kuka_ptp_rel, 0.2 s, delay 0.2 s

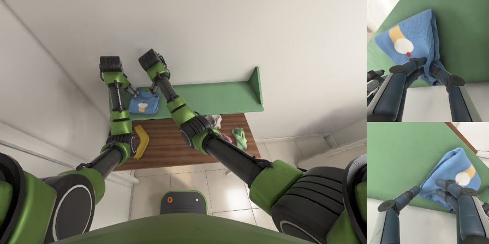R joints -34 50 65 -29 -102 -103, 656 139 1248, -2 24 -97, -64 74 19, 29, tips 0 -24 145, 12 23 147, -12 22 146. L joints 9 33 95 -12 -104 -130, 651 286 1234, 3 -34 -94, 50 82 -28, 0, tips 0 7 147, 12 -9 148, -12 -9 148. Torso joints 839. Base. Camera 105 2 1830, 52 0 -85, 0 -100 0

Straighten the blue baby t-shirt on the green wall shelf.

L: PTP_REL {A1 -0.12, A2 0.05, A3 0.88, A4 -0.10, A5 -0.92, A6 -0.11}
L: GRIP(0.3)
